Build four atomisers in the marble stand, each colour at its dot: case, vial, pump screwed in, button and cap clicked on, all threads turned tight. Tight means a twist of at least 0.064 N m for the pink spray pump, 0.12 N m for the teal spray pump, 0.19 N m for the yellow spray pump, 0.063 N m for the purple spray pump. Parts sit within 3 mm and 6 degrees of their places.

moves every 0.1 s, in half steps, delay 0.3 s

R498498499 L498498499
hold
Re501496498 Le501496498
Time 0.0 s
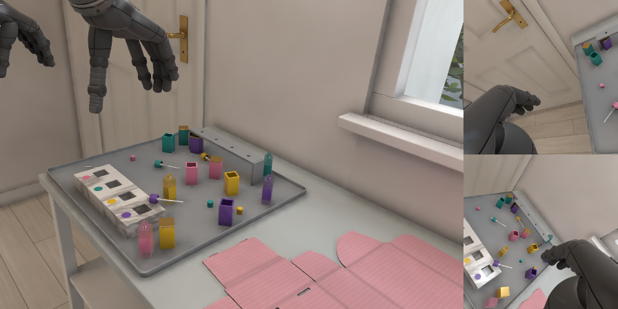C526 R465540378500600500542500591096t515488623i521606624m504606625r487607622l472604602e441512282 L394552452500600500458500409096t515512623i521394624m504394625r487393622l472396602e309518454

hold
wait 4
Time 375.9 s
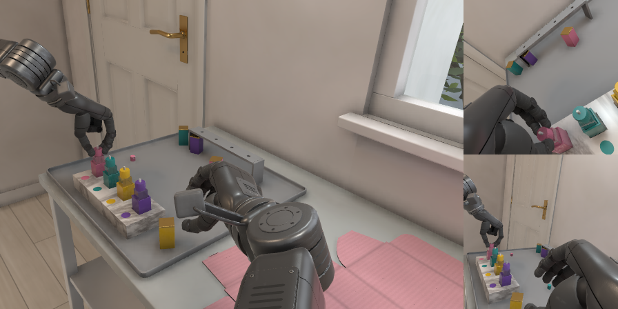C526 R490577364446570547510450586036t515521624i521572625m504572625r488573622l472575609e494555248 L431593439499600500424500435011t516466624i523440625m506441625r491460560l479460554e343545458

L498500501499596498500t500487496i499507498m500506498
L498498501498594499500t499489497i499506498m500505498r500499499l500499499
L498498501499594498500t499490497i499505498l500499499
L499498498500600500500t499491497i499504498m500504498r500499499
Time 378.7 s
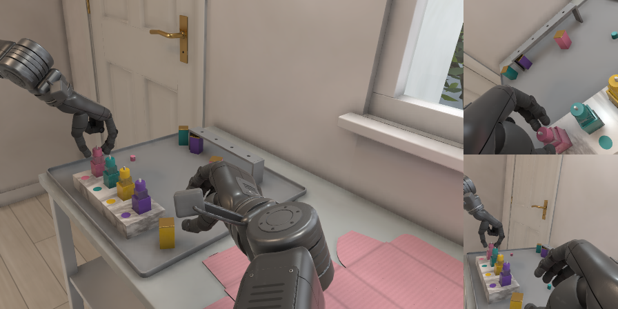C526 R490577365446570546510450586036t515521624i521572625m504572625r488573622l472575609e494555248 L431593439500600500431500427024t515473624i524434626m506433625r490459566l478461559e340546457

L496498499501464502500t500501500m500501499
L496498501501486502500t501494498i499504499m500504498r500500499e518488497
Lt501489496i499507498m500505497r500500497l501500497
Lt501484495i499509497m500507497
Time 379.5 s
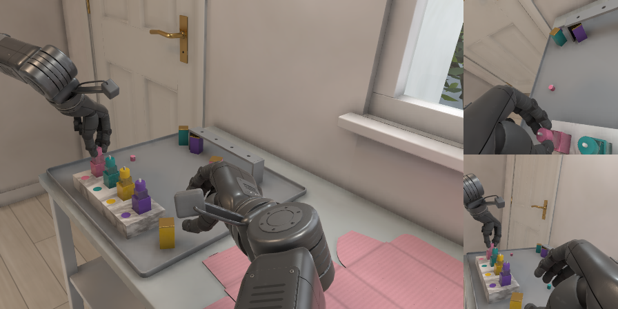C526 R490577364446570547510450586036t515521624i521572625m504572625r488573622l472575609e494555248 L431593439500600500485500401011t515467623i524442625m506440624r490459563l479461557e361544457

Lt502481493l500500498
L498498499500502500500t502483494i498509497m500509497r500499497l500499498
L498498499500508500500t502485495i498508497m500508497l500499498e490488503
L498498499499532498500t502487496i498507498m500507497e464484503
L496498501500564500500t501489497i498506498m500505498r499499498l500499499
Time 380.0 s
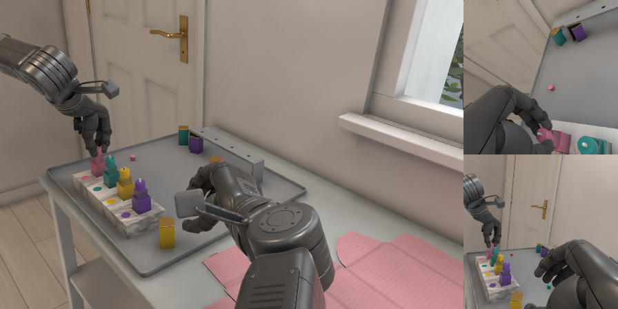C526 R490577364446570546510450586036t515521624i521572625m504572625r488573622l472575609e494555248 L431593439500600500485500401010t515467623i524443625m506441624r491460559l479461554e361544457

L496500501500594500500t500491497i498505498l500499499
L496500501500610500500t500492498m500504499r499499499
L496498501498614499500t500493498i499504499m500503499r500499499e385500487
L496498501498610499500t500491497i499505498m500504498
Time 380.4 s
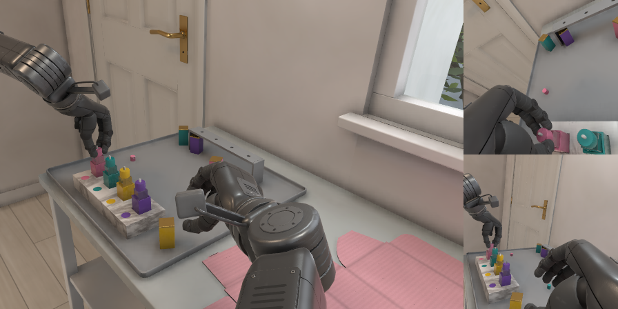C526 R490577364446570547510450586036t515521624i521572625m504572625r488573622l472575609e494555248 L431593439500600500466500406011t516467624i524442625m506441625r490458557l479459552e355542458

L498498501499604498500i499506498r500499500
L498498501499598498500t499490497
L498498501499594498500t498487496i499508497m500505498
L498498501498594499500t497484495i498510497m500506498
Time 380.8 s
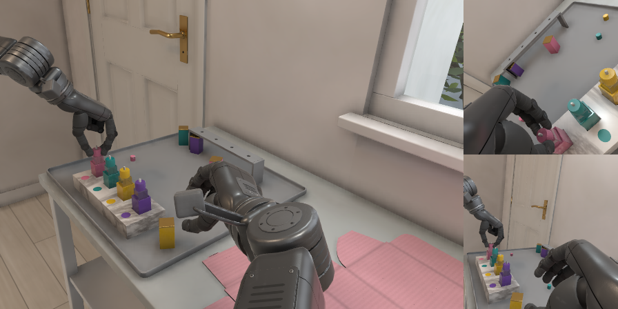C526 R490577364446570547510450586036t515521624i521572625m504572625r488573622l472575609e494555248 L431593439499600500412499453012t516468624i524441625m506441625r490457556l478459551e335542456

L499498498499592498500
L499498498499572498500t496485495e522502507
L498498499499544498500t495488496i499510497m500504498
L498498499500520500500t497495498i500504498m500502499
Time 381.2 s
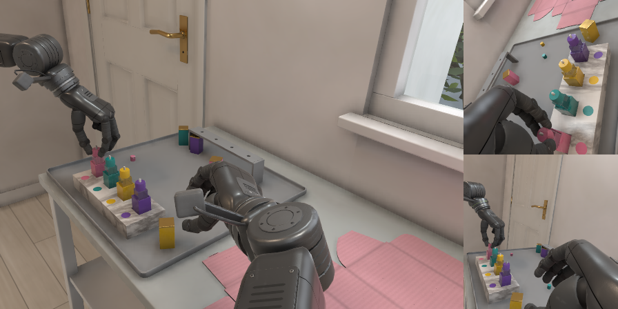C526 R490577365446570546510450586036t515521624i521572625m504572625r488573622l472575609e494555248 L431593439499600500401499513011t518467624i524441625m506442624r490457556l478459551e330543455

Lt499500500i500500499m500499500
Lt499501500i499499500m500498500
Lt499502500i499498500m500497500
Lt499502500i500498500m500497500
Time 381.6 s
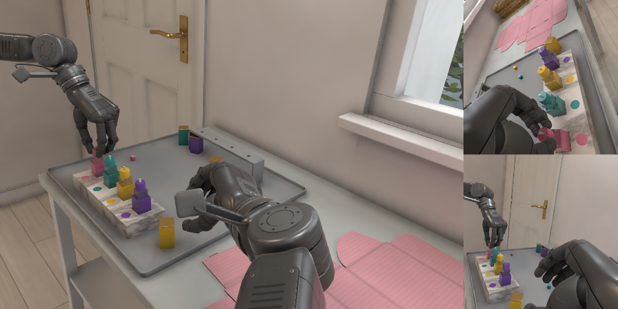C526 R490577365446570546510450586036t515521624i521572625m504572625r488573622l472575609e494555248 L431593439500600500411501545010t519467624i524440626m505443624r490457556l478459551e333543456

Lt500504500i500496500m500496500
Lt500503500i500497500
Lt499501500i500497500m500497500r500501501l500501501
Lt498500500i500498500m501497501r500500503l501502503
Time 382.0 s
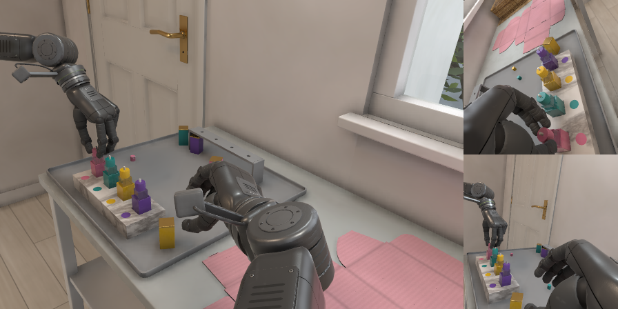C526 R490577365446570546510450586036t515521624i521572625m504572625r488573622l472575609e494555248 L431593439500600500412500547016t519470624i523438626m505440624r490457556l478459551e334543456

Lt497500500r500501504l501502505
Lr500503504
Lt498501500m500499500r500502504
Lr500502504l500500502
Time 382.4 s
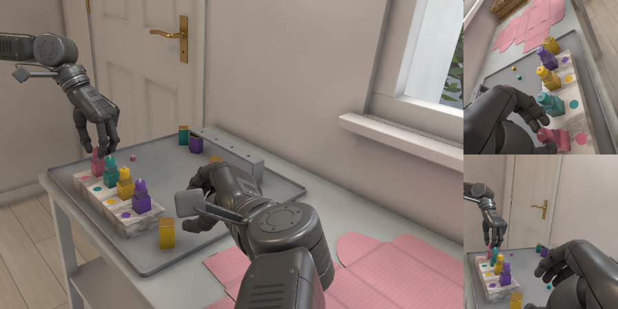C526 R490577365446570546510450586036t515521624i521572625m504572625r488573622l472575609e494555248 L431593439500600500412500547022t518472624i523434626m506435624r490458557l478460552e334543456

Lr500500502
Lr500500502l500500502
Lr500500502
L499496498r500500502l500500502
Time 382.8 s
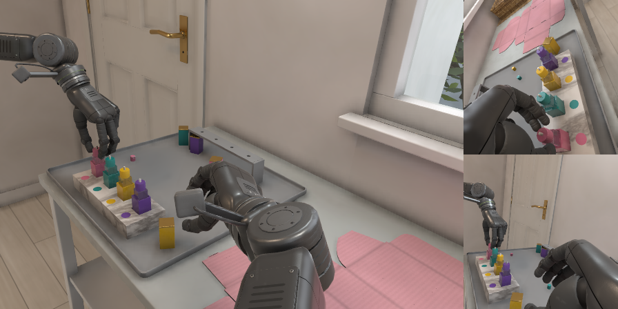C526 R490577365446570546510450586036t515521624i521572625m504572625r488573622l472575609e494555248 L431593439500600500412500547024t516473624i523433626m506434625r490460563l479461557e334543456

L499494498t500498500i500505499m500503500
Lt500497500i500506499m500504500
Lt500497500i500505500m500504500
Lt500497500i500504500m500505500
Lt500497500i500504500m500505500
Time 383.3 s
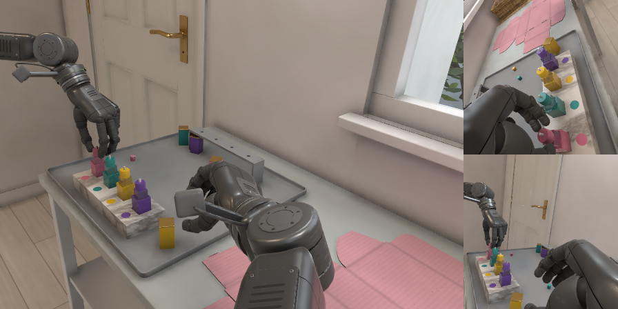C526 R490577365446570546510450586036t515521624i521572625m504572625r488573622l472575609e494555248 L431592439500600500412500547021t515472624i523436625m506435625r490460566l478461560e334543456

Lt500502500i500505500m500505500
Lt500499500i500501500m500501500
Lt501488497i499504498m500504498r500499498l501500498
Lt502477493i498507497m500507496r500500497
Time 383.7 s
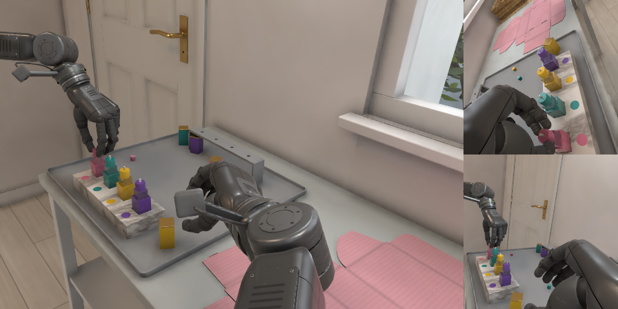C526 R490577365446570546510450586036t515521624i521572625m504572625r488573622l472575609e494555248 L431592439500600500412500547015t515470624i524440625m506440625r490460566l478461560e334543456

Lt502475491i498511496m499510495r500500497l501499497
L498498501500506500500m499511494r500500497
L498498499500522500500t501477491i498513495m500512494r500500497l501500498
L498498499500542500500t501482493i498510496m500510495r500500497l500500498
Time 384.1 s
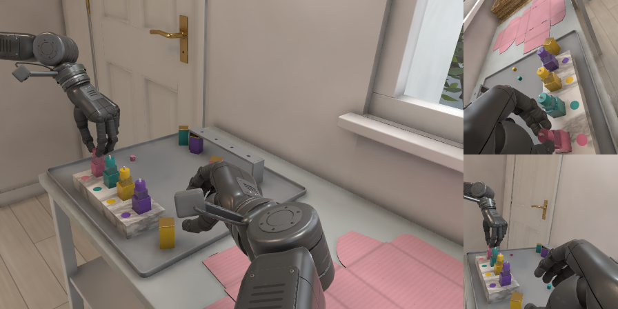C526 R490577365446570546510450586036t515521624i521572625m504572625r488573622l472575609e494555248 L431592439500600500412500547012t516468624i523441625m506441625r490460564l479461558e334543456

L499498498500558500500t500485495i498509497m500509496r500500497l500500498
L500498500500568500500t499483494l500500498
L499498498500572500500t498482494i498511497r500499497l500499498e558504507
L498498499500572500500t497481494i498512496l500499498
